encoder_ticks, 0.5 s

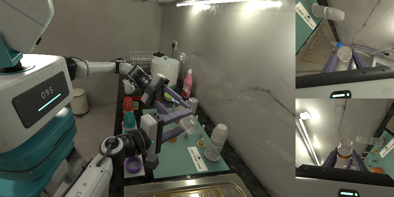R joints 74 35 -85 114 -12 -38 -2, 586 48 275, 77 64 -1, 0 0 -100, 54. L joints 69 56 -65 122 -136 37 154, 574 83 274, 75 -60 -29, 45 15 88, 55. Torso joints 385. Base. Camera 498 -359 589, -9 86 -51, 99 12 3
2885,2451,1080,3343,1909,1612,2023,54,2830,2689,1305,3435,496,2467,3805,55,385,0,0,2048

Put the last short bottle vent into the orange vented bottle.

2886,2451,1080,3344,1909,1612,2023,49,2828,2702,1307,3440,503,2460,3800,75,385,0,0,2048
